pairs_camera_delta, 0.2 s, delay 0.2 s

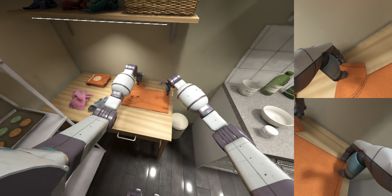R 198 -60 940, 0 67 74, 20 -72 66, 35, tips 21 30 153, 30 86 155, 6 86 154. L -84 -169 1039, -1 66 75, -21 74 -64, 35, tips 21 -31 153, 30 -86 154, 6 -86 155. Base. Head 12 48. Camera 1506, 0 -67 -74

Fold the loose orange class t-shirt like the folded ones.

R: position x=+0 y=+6 z=+6 rotation rx=+0.1 ry=+0.0 rz=+0.0 grip=+1 thumb thumb_x=+0 thumb_y=+0 thumb_z=+0 index index_x=+0 index_y=+0 index_z=+0 middle middle_x=+0 middle_y=+0 middle_z=+0 | L: position x=+0 y=+6 z=+6 thumb thumb_x=+0 thumb_y=+0 thumb_z=+0 middle middle_x=+0 middle_y=+1 middle_z=+0 | base forward=+0 left=+0 turn_left=+0.0
